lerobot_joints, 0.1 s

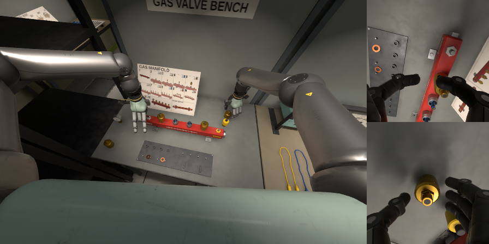R joints 84 18 -128 42 -56 25 -85, 668 -292 57, -1 1 -100, -88 -47 1, 56, tips 0 -38 145, 23 36 147, 0 36 147, -23 36 147. L joints 101 41 -117 103 -69 4 -30, 521 234 179, 0 -1 -100, 100 0 0, 22, tips 0 21 129, 23 -103 129, 0 -19 131, -23 -99 132. Torso joints 895. Base. Head 2 57. Camera 127 3 748, 54 2 -84, 4 -100 0
{"right_j1.pos": 83.7, "right_j2.pos": 18.1, "right_j3.pos": -128.3, "right_j4.pos": 42.0, "right_j5.pos": -56.2, "right_j6.pos": 25.1, "right_j7.pos": -85.0, "right_grip.pos": 45, "right_thumb_x.pos": 0.0, "right_thumb_y.pos": -37.9, "right_thumb_z.pos": 145.2, "right_index_x.pos": 23.0, "right_index_y.pos": 35.8, "right_index_z.pos": 146.6, "right_middle_x.pos": 0.0, "right_middle_y.pos": 36.2, "right_middle_z.pos": 146.6, "right_ring_x.pos": -23.0, "right_ring_y.pos": 35.8, "right_ring_z.pos": 146.7, "left_j1.pos": 100.8, "left_j2.pos": 41.1, "left_j3.pos": -116.5, "left_j4.pos": 102.6, "left_j5.pos": -68.9, "left_j6.pos": 3.7, "left_j7.pos": -29.7, "left_grip.pos": 17, "left_thumb_x.pos": 0.0, "left_thumb_y.pos": 20.8, "left_thumb_z.pos": 128.6, "left_index_x.pos": 23.0, "left_index_y.pos": -102.8, "left_index_z.pos": 128.9, "left_middle_x.pos": 0.0, "left_middle_y.pos": -18.8, "left_middle_z.pos": 131.1, "left_ring_x.pos": -23.0, "left_ring_y.pos": -99.4, "left_ring_z.pos": 132.0, "t1.pos": 894.9, "forward.pos": 0.0, "left.pos": 0.0, "turn_left.pos": 0.0, "pan.pos": 2.5, "tilt.pos": 57.0}

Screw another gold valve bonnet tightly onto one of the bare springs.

{"right_j1.pos": 81.7, "right_j2.pos": 16.9, "right_j3.pos": -128.6, "right_j4.pos": 39.0, "right_j5.pos": -55.2, "right_j6.pos": 25.6, "right_j7.pos": -85.6, "right_grip.pos": 44, "right_thumb_x.pos": 0.0, "right_thumb_y.pos": -37.7, "right_thumb_z.pos": 145.3, "right_index_x.pos": 23.0, "right_index_y.pos": 35.9, "right_index_z.pos": 146.2, "right_middle_x.pos": 0.0, "right_middle_y.pos": 36.4, "right_middle_z.pos": 146.6, "right_ring_x.pos": -23.0, "right_ring_y.pos": 35.6, "right_ring_z.pos": 145.9, "left_j1.pos": 100.9, "left_j2.pos": 41.2, "left_j3.pos": -116.5, "left_j4.pos": 102.8, "left_j5.pos": -69.0, "left_j6.pos": 3.8, "left_j7.pos": -29.7, "left_grip.pos": 18, "left_thumb_x.pos": 0.0, "left_thumb_y.pos": 21.2, "left_thumb_z.pos": 128.6, "left_index_x.pos": 23.0, "left_index_y.pos": -103.5, "left_index_z.pos": 129.1, "left_middle_x.pos": 0.0, "left_middle_y.pos": -19.0, "left_middle_z.pos": 131.1, "left_ring_x.pos": -23.0, "left_ring_y.pos": -103.4, "left_ring_z.pos": 128.0, "t1.pos": 894.1, "forward.pos": 0.0, "left.pos": 0.0, "turn_left.pos": 0.0, "pan.pos": 2.5, "tilt.pos": 57.0}
